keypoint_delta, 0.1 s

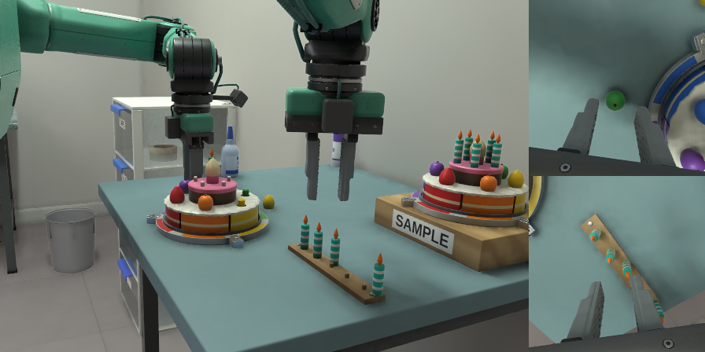R 82 157 595, -1 100 1, 100 1 1, 27. L -121 217 863, 0 100 0, 36 0 -93, 37. Camera 260, 1 23 97, 100 -3 0

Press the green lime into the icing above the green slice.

R512521488501501498501500500 L500500501501500495498501503
